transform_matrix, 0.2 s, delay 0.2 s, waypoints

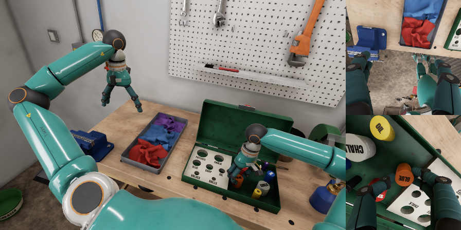R 434 -145 48, 0 0 -100, -59 81 0, 30, tips 0 -23 146, 12 24 147, -12 23 147. L 416 357 297, 0 0 -100, 0 -100 0, 126, tips 0 75 145, 12 -74 147, -12 -74 147. Base. Camera -119 7 665, 81 22 -55, 29 -96 5
right matrix: -0.809 -0.587 -0.002 0.434 -0.587 0.809 0.001 -0.145 0.001 0.002 -1.000 0.048; gripper: 0.030; thumb: 0.000 -0.023 0.146; index: 0.012 0.024 0.147; middle: -0.012 0.023 0.147
left matrix: 1.000 0.002 0.002 0.416 0.002 -1.000 -0.003 0.357 0.002 0.003 -1.000 0.297; gripper: 0.126; thumb: 0.000 0.075 0.145; index: 0.012 -0.074 0.147; middle: -0.012 -0.074 0.147
base: 0.000 0.000 0.000

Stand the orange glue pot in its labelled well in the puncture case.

right matrix: -0.814 -0.581 -0.003 0.434 -0.581 0.814 0.001 -0.145 0.002 0.002 -1.000 0.058; gripper: 0.015; thumb: 0.000 -0.014 0.143; index: 0.012 0.016 0.145; middle: -0.012 0.017 0.145
left matrix: 1.000 0.002 0.000 0.416 0.002 -1.000 -0.001 0.357 0.000 0.001 -1.000 0.297
